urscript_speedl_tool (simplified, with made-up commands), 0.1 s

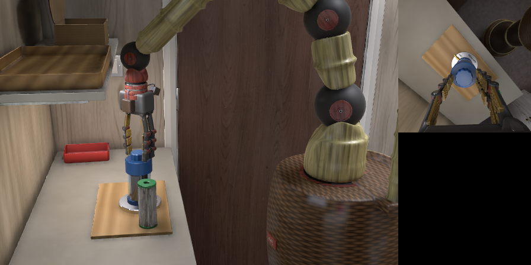R -177 488 1325, -1 100 1, 84 1 -54, 61. Base. Camera 676, 0 31 95, 100 0 0

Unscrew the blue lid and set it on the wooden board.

speedl(in_tool([-0.006, -0.004, 0.001, 0.02, 0.00, 2.05]), a=5)
rq_move(137)
set_base([0.000, 0.000, 0.00])
